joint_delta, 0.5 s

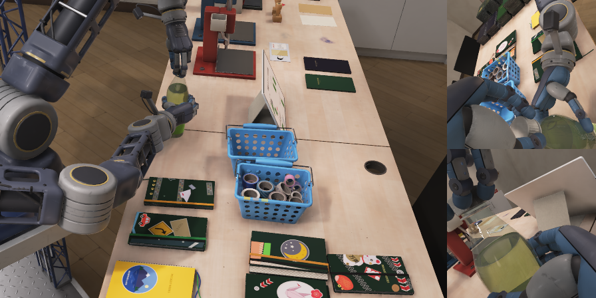R joints -56 104 79 74 -27 -18 15, 72 609 112, -87 46 -17, 47 88 -2, 52, tips 15 9 105, 18 74 105, 3 73 105, -11 73 102. L joints 101 46 -21 79 -141 -89 30, 69 609 204, 0 0 -100, -96 29 0, 22, tips 13 -22 103, 20 -50 102, 8 -65 105, -8 -35 48. Torso joints 490. Camera 981 -108 839, -56 56 -61, 67 74 7

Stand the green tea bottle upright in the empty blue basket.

R500504504500490499497485t491535490i501478497m501489499r501494499 L499496498508510509512523t500513502i500481504m498496500r500502507
